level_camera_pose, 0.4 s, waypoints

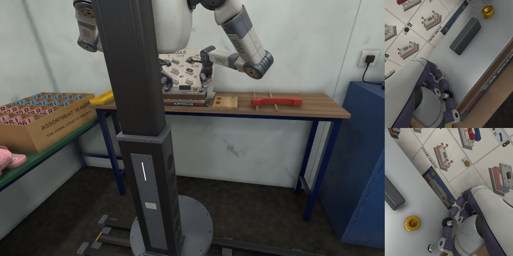R 55 335 1196, 1 99 -13, -14 13 98, 9, tips 17 30 106, 18 64 105, 7 44 68, -10 40 61, -21 39 55. L -169 335 1152, -6 99 -11, -52 -13 -84, 8, tips 17 -30 106, 18 -62 105, 6 -44 68, -10 -40 61, -21 -40 55. Base. Camera 1234, -2 45 89, 100 5 0
R514584549501599487486513598009t500500500i500500500m500500500r500500500l500500500 L458584538494599489448487416008t500500500i500500500m500500500r500500500l500500500 B500500500

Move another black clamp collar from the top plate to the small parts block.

R514585548502599486486514598005t500503499i500497501m500501496r500501496l500501497 L457585538493599488448486416003t501496499i500503501m500500495r500499497l500499497
